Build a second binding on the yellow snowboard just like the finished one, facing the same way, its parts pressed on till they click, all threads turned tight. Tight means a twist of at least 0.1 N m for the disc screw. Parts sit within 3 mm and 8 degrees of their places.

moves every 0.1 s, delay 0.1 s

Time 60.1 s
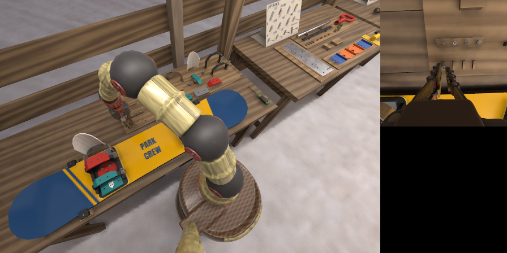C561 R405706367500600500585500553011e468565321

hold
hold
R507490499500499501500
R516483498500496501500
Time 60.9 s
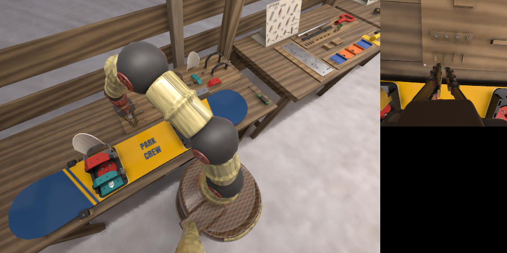C561 R417700366500600501578500563011e477558318

R553493496499484499500
R553493496500484498500
R553492495500484499500
R553492495500484499500
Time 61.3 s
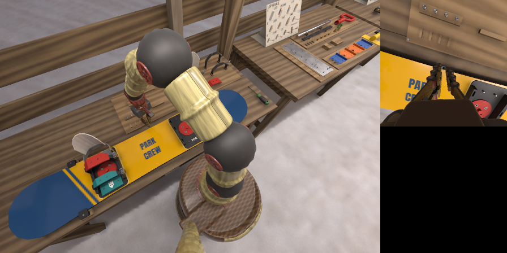C561 R436698365499600500563501578011e489550315

R553493496500484499500
R553493496500484499500
R553493496500484499500
R554493496501484499500
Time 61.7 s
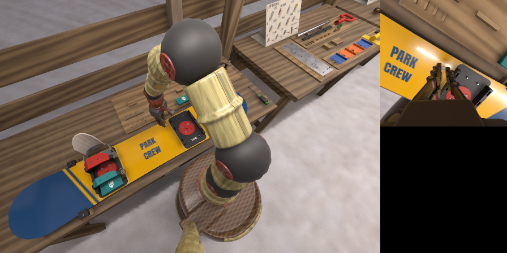C561 R461695363499600499540501592011e502544311

R554493496501484498500
R553492496500485498500
R552493496500485498500
R550496496500485499500
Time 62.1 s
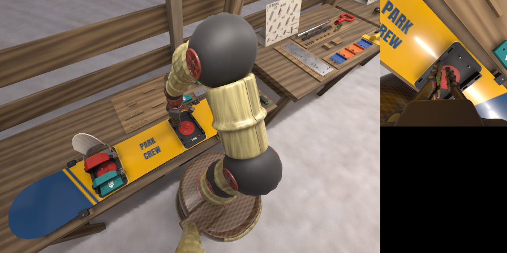C561 R483693361499600500517500599011e513540305

R542504496500487499500
R530512497500491498500
R516520499500495498500
R505522500
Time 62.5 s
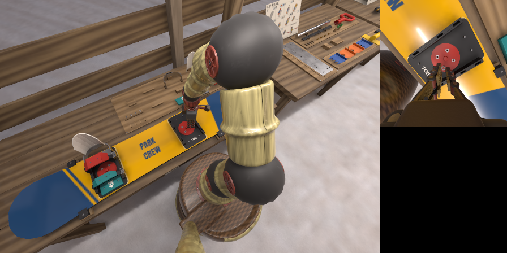C561 R499694360499600500500500600011e519539304

R501515500
R500504500
hold
hold
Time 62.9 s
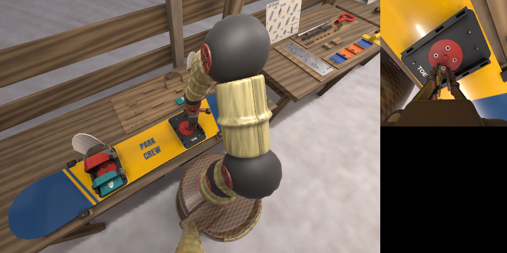C561 R502701360500600499497501600011e518542309

R500501499
R500504500
R500506500
R500505499
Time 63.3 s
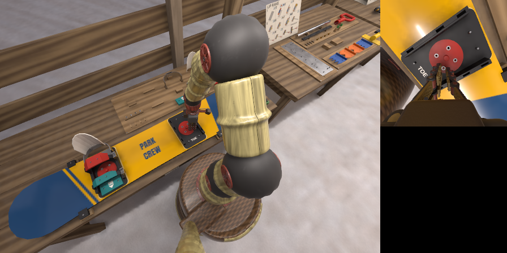C561 R502702360500600500497500600011e518543310

hold
hold
R501499499
hold
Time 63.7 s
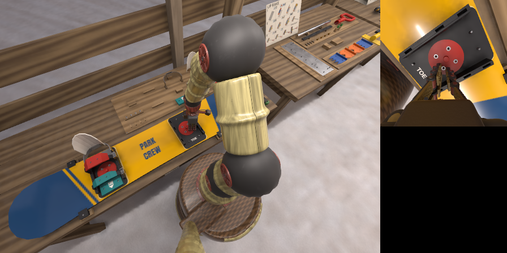C561 R502704360500600500497500600011e518543311

hold
hold
R501498499500500501510
R501498499500500501506
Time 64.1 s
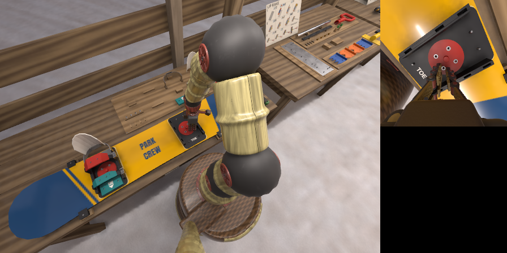C561 R502704360500600500497500600011e517544311

hold
hold
hold
hold
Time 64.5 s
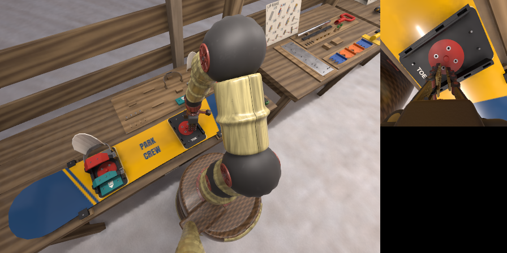C561 R502704360499600500497500600014e518543311

hold
hold
R500487499
R499474500500501500505
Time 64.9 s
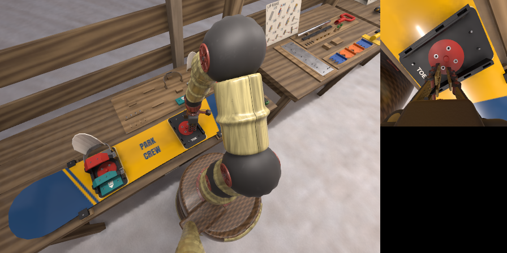C561 R502704360499600500497500600017e518543311

R490465504501504500500
R479466508500507500500
R465480514500511500500
R455496519499515500500
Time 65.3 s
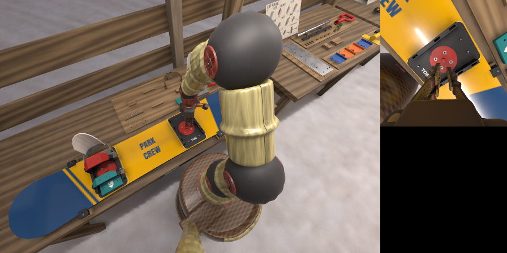C561 R495690363500600501505500600017e519538303

R450506522499517500500
R450508521500518501500
R451508519501518501500
R452508519500517501500
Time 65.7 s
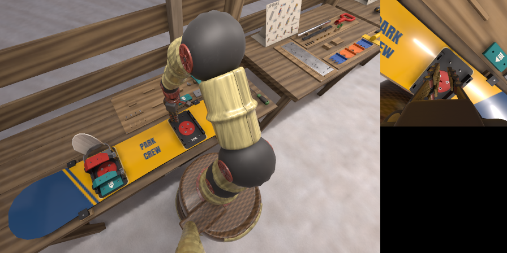C561 R475693371501600500530500596022e509542311

R451508520500517501500
R450509521501517502500
R450509520501517502500
R451509520500517501500
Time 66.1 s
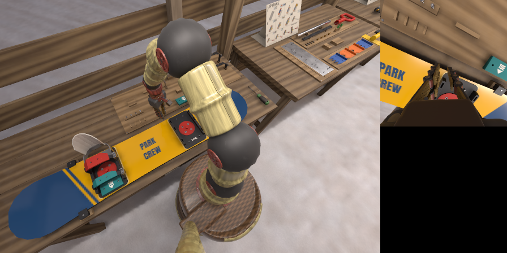C561 R454697379501600500552500585022e497549320

R451508521500517501500
R451508521501517501500
R452508520501517502500
R453508519500517502500
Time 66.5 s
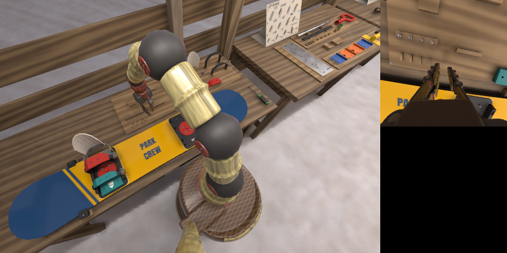C561 R433700388501600500572499569022e484559328

R459507518500515501500
R467506514501512501500
R482503508501507501500
hold
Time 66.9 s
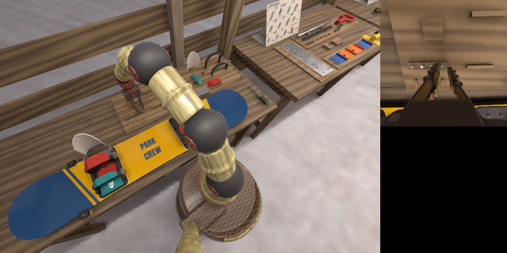C561 R418704394501600500584499554022e474569334

hold
R502498499
hold
R501504500
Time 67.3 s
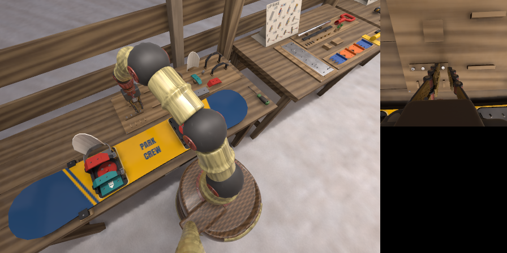C561 R416704395500600500585499553022e473570334

R502509500500500501500
R502511499
R502508499
R501504499
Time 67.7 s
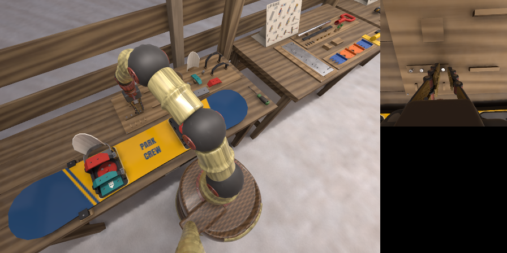C561 R416708395500600500585500553022e473571335

hold
hold
R502498500500500500478
hold
hold
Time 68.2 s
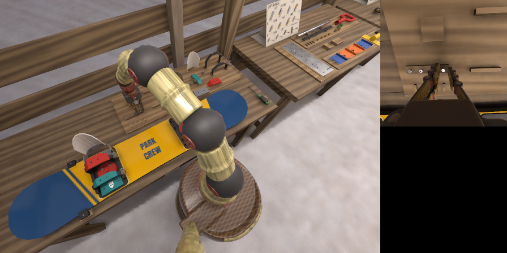C561 R416709395500600500585500553022e472572336

hold
hold
hold
hold
